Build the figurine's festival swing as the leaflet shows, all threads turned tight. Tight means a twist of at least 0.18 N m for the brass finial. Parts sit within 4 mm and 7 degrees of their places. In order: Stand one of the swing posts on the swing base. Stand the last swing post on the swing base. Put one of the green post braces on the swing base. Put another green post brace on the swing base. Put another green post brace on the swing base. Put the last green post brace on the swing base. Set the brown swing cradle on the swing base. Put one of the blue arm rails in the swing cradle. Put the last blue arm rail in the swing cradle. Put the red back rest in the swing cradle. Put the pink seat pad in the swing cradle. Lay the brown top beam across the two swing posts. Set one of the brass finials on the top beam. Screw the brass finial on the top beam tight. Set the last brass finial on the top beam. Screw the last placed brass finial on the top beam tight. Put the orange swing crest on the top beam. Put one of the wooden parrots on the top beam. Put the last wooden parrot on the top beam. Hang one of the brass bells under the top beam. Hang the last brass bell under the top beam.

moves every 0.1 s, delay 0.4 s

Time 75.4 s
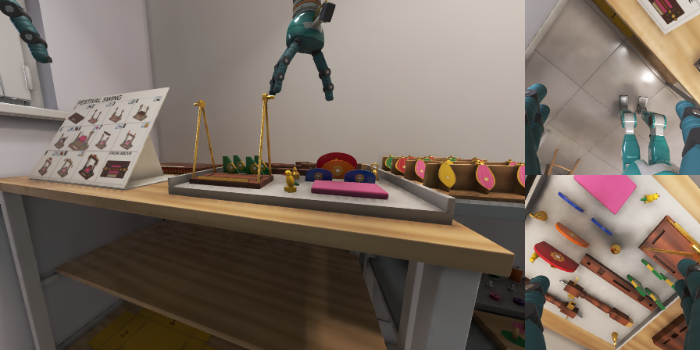C509 R523471359500600500407500463126t500425646i512574647m488574647e580430316 L398467315500600500593500537126t500575645i512426647m488426647e385426244 E478509

hold
R500498500 L500498500
R500492499e500500503 L500492500e497502502
R500485499e500497504 L501485499e495499504
R500479500e500490503 L500479499501500500500e496493503
R500475500501500500500e499485501 L500474499e499488503
R500470499e497483501 L500469499e502485504
R500472499e498482500 L500472500e503483503
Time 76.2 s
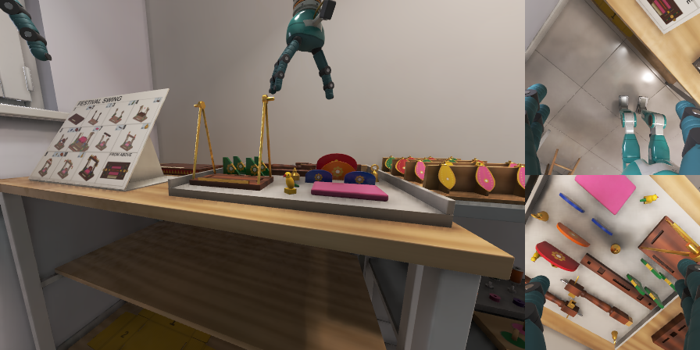C509 R523470358500600500407500463126t500425646i512574647m488574647e580432316 L398466315500600501593500537126t500575645i512426647m488426647e384428244 E478509

R500475500e498480498 L500475500500500501500e503481501
R500477500e499478497 L501477500e503480500
R500475499501500501500e499477496 L501475499501500500500e504479499
R500477499e499479496 L500477499e504480498
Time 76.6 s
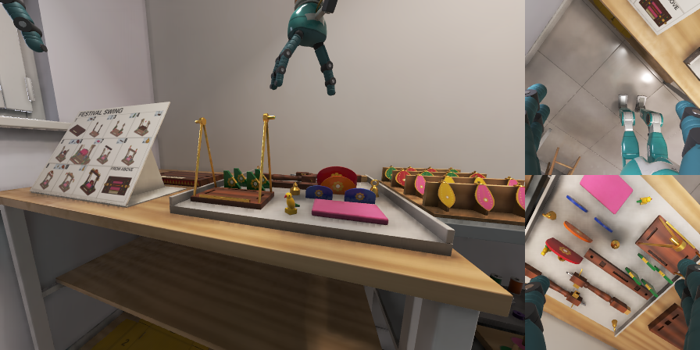C509 R523467357500600501407500463126t500425646i512574647m488574647e580436316 L398463314500600501593500537126t500575645i512426647m488426647e384433244 E478509

R500481499e498481496 L500481499e504482499
R500483500e498481496 L500482500e505482499
R500480500e497480495 L500481500e506481498
R500480499e497480495 L500480499e507481498
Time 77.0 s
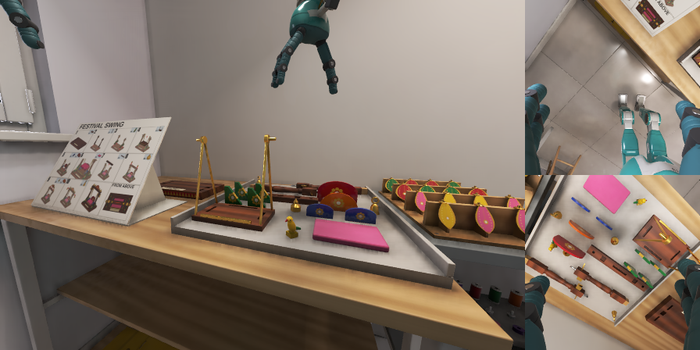C509 R524467355499600502407500463126t500425646i512574647m488574647e580437313 L399463312499600502593500537126t500575645i512426647m488426647e386435243 E478509

R500481499e495479494 L500481500e510481498
R500483501e494480493 L500483501e511481499
R500489502499500499500e492483493 L500489502e513485500
R499494503e491486492 L499494502499500500500e514487500
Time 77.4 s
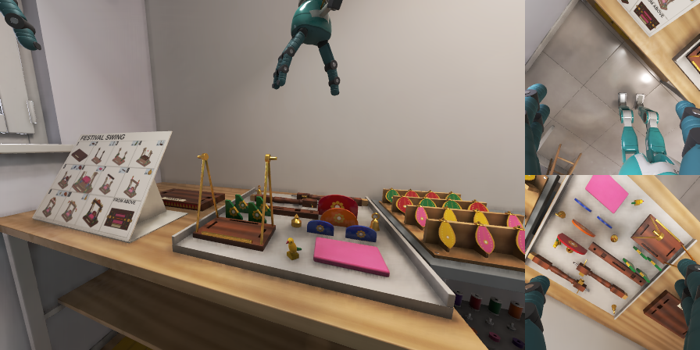C509 R524469354499600502407500463126t500425646i512574647m488574647e579439310 L399465311499600502593500537126t500575645i512426647m488426647e389437241 E478509

R498502503499500499500 L498503503498500500500e511496503
R499507502 L498508503
R499505502499500500500
R500496500
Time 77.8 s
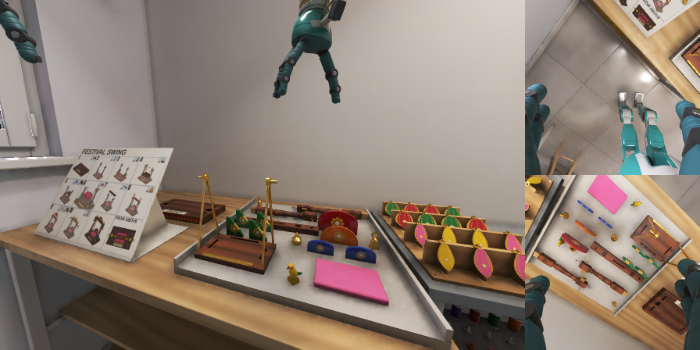C509 R525474353500600501407500463126t500425646i512574647m488574647e577443306 L400470310499600502593500537126t500575645i512426647m488426647e394442240 E478509

hold
R501497498
E506511
E518531
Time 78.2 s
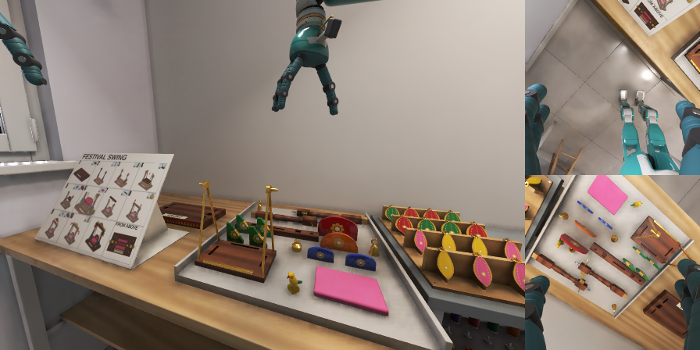C509 R524480354500600499407500463126t500425646i512574647m488574647e575444305 L399475311500600500593500537126t500575645i512426647m488426647e397444241 E478509

E529549
E531551
E522536
hold
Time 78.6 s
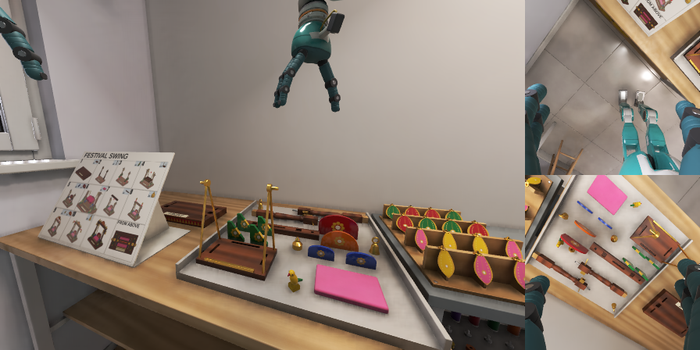C510 R526479354500600500407500464126t500425646i512574647m488574647e576444305 L400474312500600500593500536126t500575645i512426647m488426647e397443242 E479510

hold
hold
hold
hold
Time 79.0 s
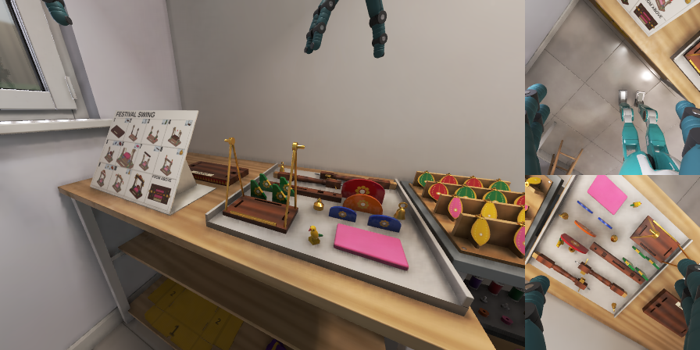C521 R540474349500600500403500475126t500425646i512574647m488574647e585439295 L411470322500600500597500525126t500575645i512426647m488426647e399439253 E485521

hold
B500500499
B501500494
B503500485
L501500500 B506501474
B508501464
B509501455
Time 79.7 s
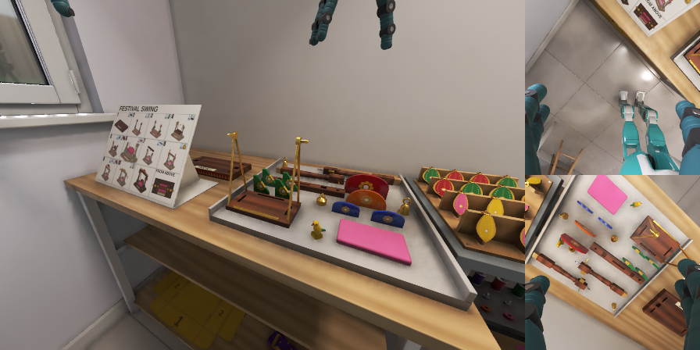C522 R541474349500600500403500476126t500425646i512574647m488574647e585439294 L411469323500600500597500524126t500575645i512426647m488426647e400438254 E486522

B511501447
B512501440
B514501433
B515501428
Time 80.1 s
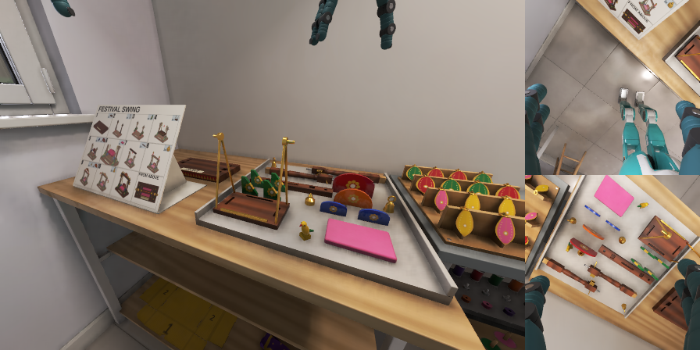C522 R541474349500600500403500476126t500425646i512574647m488574647e585439294 L412469323500600501597500524126t500575645i512426647m488426647e400438254 E486522

B516502424
B516502421
B517501418
B517501418
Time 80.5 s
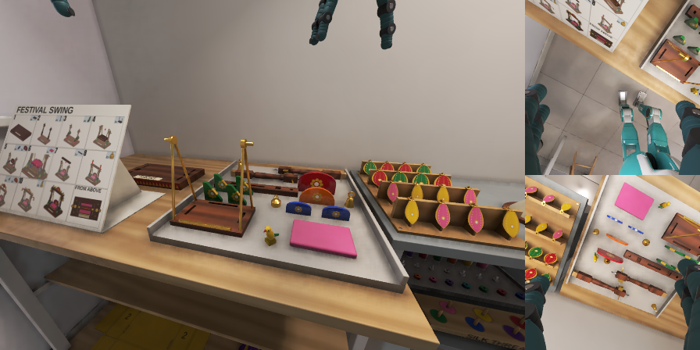C522 R541474349500600500403500476126t500425646i512574647m488574647e585439294 L412469323500600500597500524126t500575645i512426647m488426647e400438254 E486522

B517501419
B516501421
B516501424
B515501428
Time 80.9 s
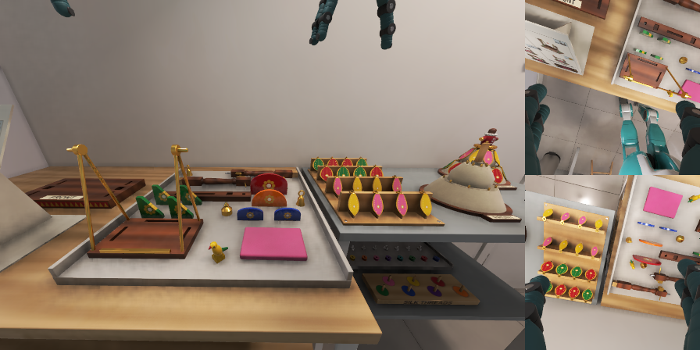C522 R541474349500600500403500476126t500425646i512574647m488574647e585439294 L411469323500600500597500524126t500575645i512426647m488426647e400438254 E486522

B514501434
B512501440
B510501448
B509501456
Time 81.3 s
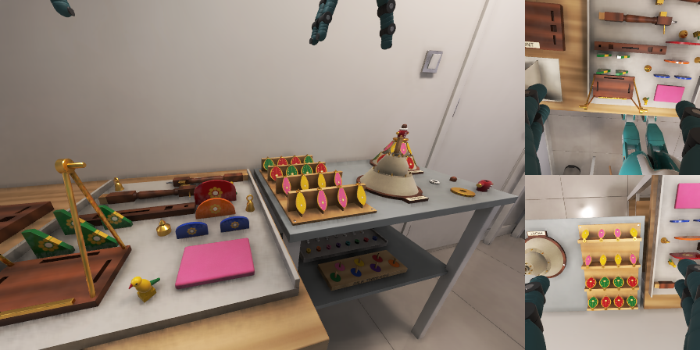C522 R541474349500600500403500476126t500425646i512574647m488574647e585439294 L412469323500600500597500524126t500575645i512426647m488426647e400438254 E486522

B507501465
B505501475
B503500485
hold
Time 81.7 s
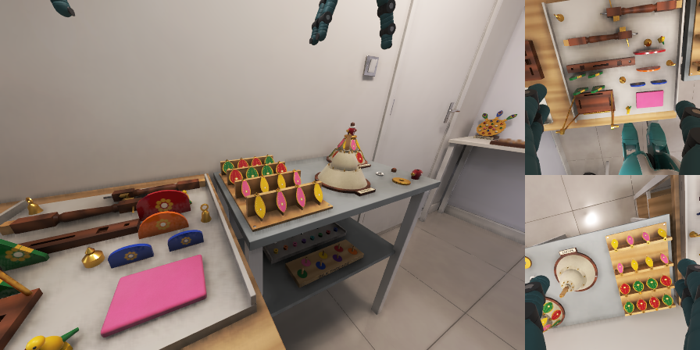C522 R541474349500600500403500476126t500425646i512574647m488574647e585439294 L412470323500600500597500524126t500575645i512426647m488426647e400438254 E486522

hold
hold
hold
hold
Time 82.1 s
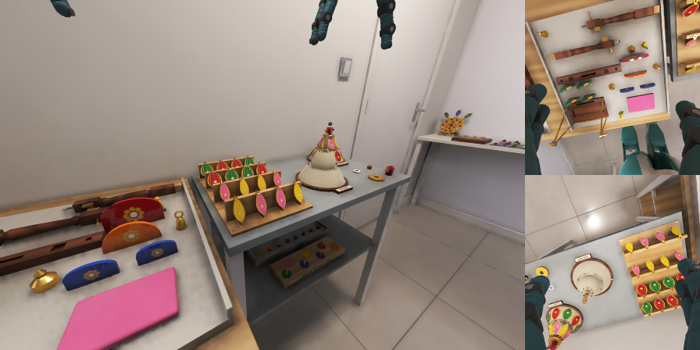C522 R541474349500600500403500476126t500425646i512574647m488574647e585439294 L412470323499600500597500524126t500575645i512426647m488426647e400438254 E486522

hold
hold
hold
E502499
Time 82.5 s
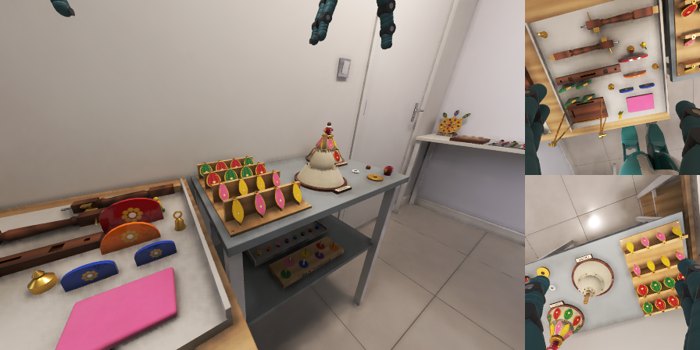C522 R541474349500600500403500476126t500425646i512574647m488574647e585439294 L412469323500600501597500524126t500575645i512426647m488426647e400438254 E486522

E519496
E548491
E583485
E613479
E633475
E639474
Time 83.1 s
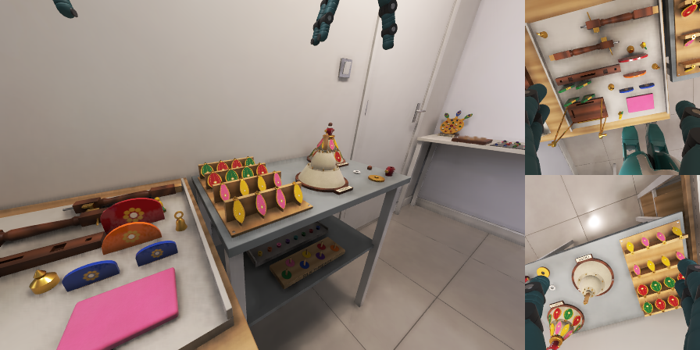C522 R543474348500600500403500478126t500425646i512574647m488574647e586439292 L413470324500600500597500523126t500575645i512426647m488426647e400439255 E487522

E630476
E607481
E572487
hold
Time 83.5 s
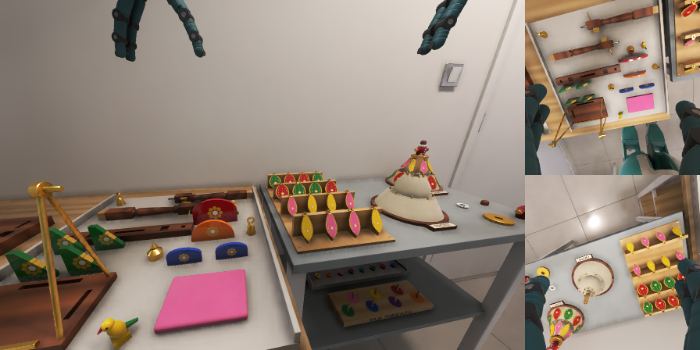C517 R588475319500600500402500519126t500425646i512574647m488574647e605441251 L460471350500600501598500481126t500575645i512426647m488426647e420440292 E511517

hold
hold
hold
hold
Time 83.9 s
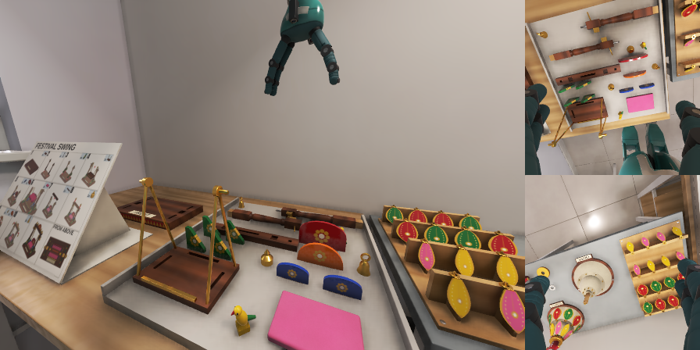C512 R621478266500600500422500563126t500425646i512574647m488574647e604443198 L522473354500600501578500437126t500575645i512426647m488426647e460442322 E539512

hold
L500501500t500499500i500501500m500501500
L498504502500497500500t500491500i500509500m500509500
L496509504500494500500t500488500i500512500m500512500e494500502
L494515506500490500500t500489500i500511500m500511500e490500503
L493519507500487500500t500492500i500511500m500511500
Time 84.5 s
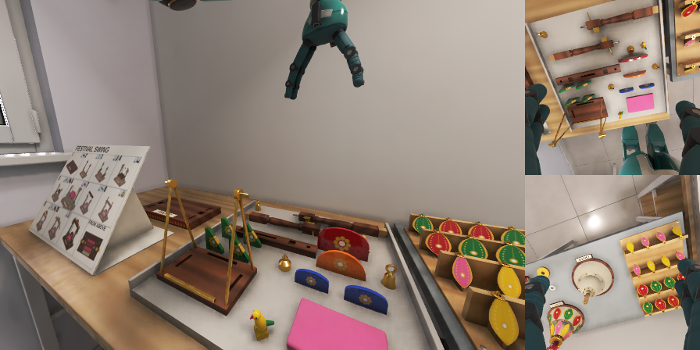C511 R623478259500600500426500567126t500425646i512574647m488574647e602443192 L529474352500600501574500433126t500575645i512426647m488426647e465443324 E542511

L491525510500483500500t500493500i500511500m500511500
L489528512500481500500t500494500i500511500m500511500
L488529512500480500500t500494500i500511500m500511500
L488530512500479500500t500494500i500511500m500511500
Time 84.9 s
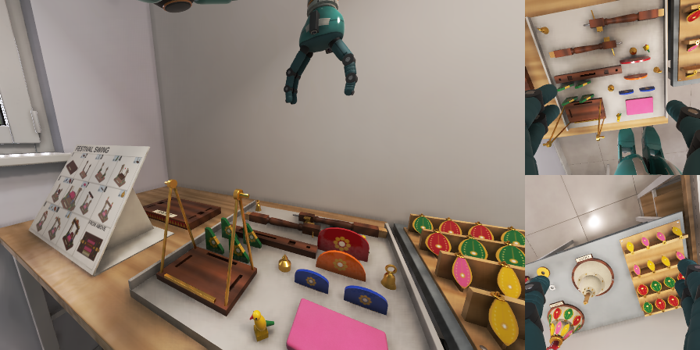C511 R623478259500600500426500567126t500425646i512574647m488574647e602443192 L528477354500600501580500439109t500564646i512438647m488438647e463443324 E542511

L488530512500479500500t500493500i500511500m500511500
L488531512500479500500t500492500i500511500m500511500
L488531513500479500500t500491500i500512500m500512500
L488531512500479500500t500491500i500512500m500512500
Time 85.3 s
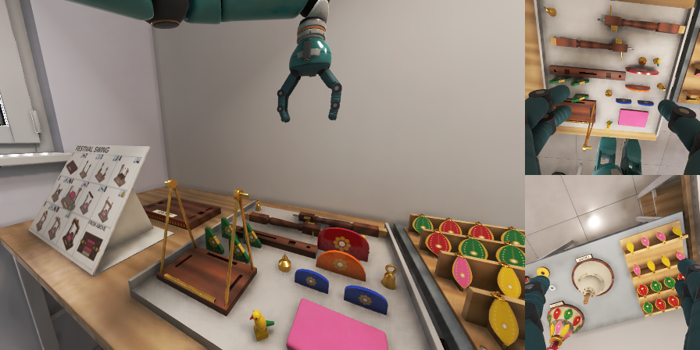C511 R623478259500600500426500567126t500425646i512574647m488574647e602443192 L524489358500600501593500463088t500556646i512451647m488451647e457448328 E542511

L488530512500479500500t500491500i500505500m500505500
L488530512500479500500t500490500i500506500m500506500
L488531512500479500500t500489500
L488531513500479500500t500497499i500504499m500504499
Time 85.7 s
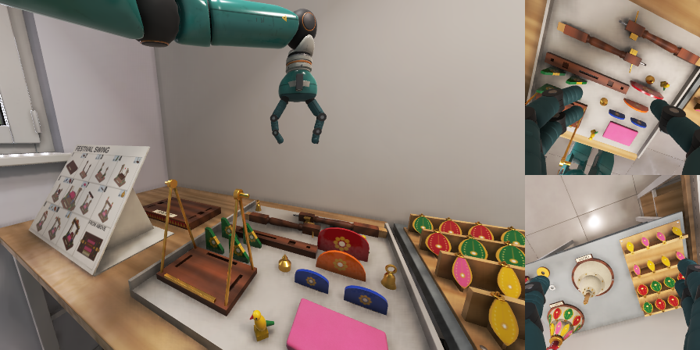C511 R623478259500600500426500567126t500425646i512574647m488574647e602443192 L518502363500600500600500494066t500547646i512464647m488464647e452453330 E542511

L488530513500479500500t500487497i500511497m500511497
L488530512501479500500t500497500i500501500m500501500
L488530512501479500500t500489498i500506499m500506499
L488531512500480500500t500501501i500495501m500495501
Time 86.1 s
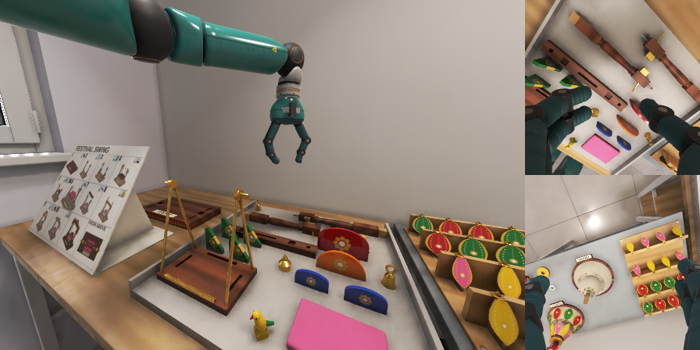C511 R623478259500600500426500567126t500425646i512574647m488574647e602443192 L513515369500600500597500525046t500535646i512472647m488472647e448459332 E542511

L488531513500479500500
L489531512500479500500
L489529512500480500500
L489527511500481500500
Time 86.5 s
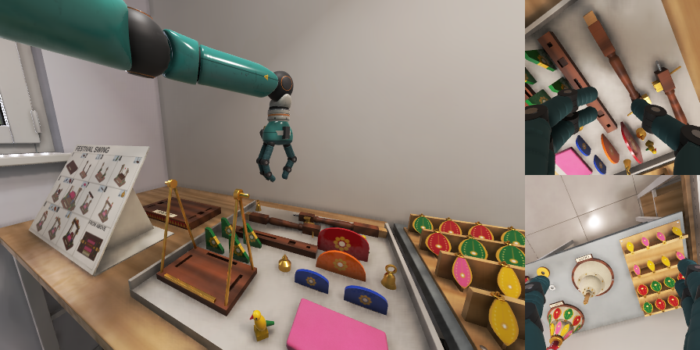C511 R623478259500600500426500567126t500425646i512574647m488574647e602443192 L508528374500600500584500554033t500527645i512477646m488477646e446464333 E542511

L490523510501484500500
L492519508501487500500
L495514505500491500500
L497509503500494500500
